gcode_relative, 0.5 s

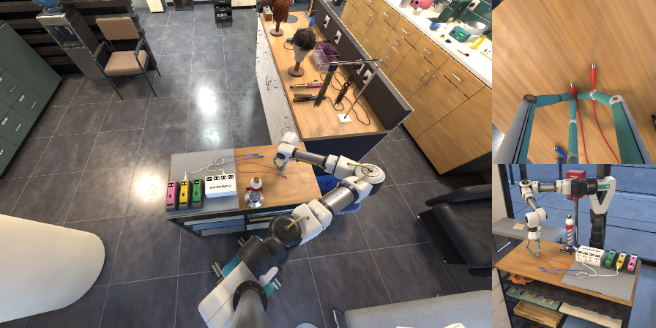R 305 -581 13, 0 0 -100, 15 99 0, 6, tips 0 -9 197, 11 7 199, -6 1 196. Base. Head -42 60. Camera 48 -57 1026, 37 -33 -87, -67 -74 0

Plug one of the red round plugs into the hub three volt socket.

G91 G1 X-0.2 Y0.5 Z44.2 A0.0 B0.0 C0.0 S0.0
M100 (thumb) 0.0 -2.7 1.2
M100 (index) 4.2 3.1 2.3
M100 (middle) -4.6 3.1 2.0
